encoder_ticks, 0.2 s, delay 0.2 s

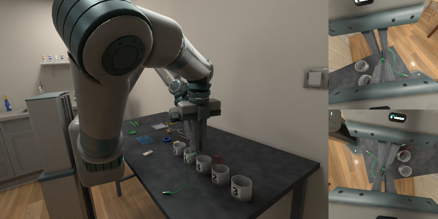R joints -6 134 25 129 -43 72 139, 384 -304 215, 0 7 -100, 100 -8 0, 10. L joints 147 -7 -120 108 2 20 134, 387 -274 202, -4 -62 -79, -100 8 -1, 10. Torso joints 523. Base. Camera 133 -792 488, 27 94 -23, 95 -29 -8
1983,3574,2337,3513,1560,2864,3628,10,3724,1972,680,3276,2072,2270,3568,10,523,0,0,2048

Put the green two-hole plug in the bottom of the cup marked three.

1982,3575,2337,3512,1560,2864,3628,0,3724,1972,680,3275,2072,2272,3568,25,523,0,0,2048
